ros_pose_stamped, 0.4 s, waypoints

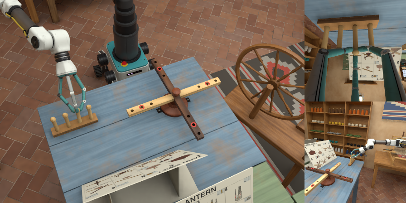R 661 -450 114, 77 -3 -64, 36 85 38, 16, tips 0 -13 199, 13 8 199, -13 8 199. Base. Camera 1384 -469 1187, -50 25 -83, 38 92 5
pose: {position: {x: 0.6613, y: -0.4499, z: 0.1143}, orientation: {x: 0.253, y: 0.870, z: 0.100, w: 0.412}}
gripper: {position: 0.0163}
thumb: {thumb_x: 0.0000, thumb_y: -0.0132, thumb_z: 0.1988}
index: {index_x: 0.0128, index_y: 0.0077, index_z: 0.1990}
middle: {middle_x: -0.0134, middle_y: 0.0078, middle_z: 0.1987}
base: {forward: 0.0000, left: 0.0000, turn_left: 0.000}

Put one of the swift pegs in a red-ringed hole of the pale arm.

pose: {position: {x: 0.6609, y: -0.4488, z: 0.1783}, orientation: {x: 0.252, y: 0.870, z: 0.100, w: 0.413}}
gripper: {position: 0.0019}
thumb: {thumb_x: 0.0000, thumb_y: -0.0011, thumb_z: 0.1948}
index: {index_x: -0.0042, index_y: -0.0023, index_z: 0.1920}
middle: {middle_x: 0.0026, middle_y: -0.0013, middle_z: 0.1927}
base: {forward: -0.0004, left: 0.0001, turn_left: -0.001}
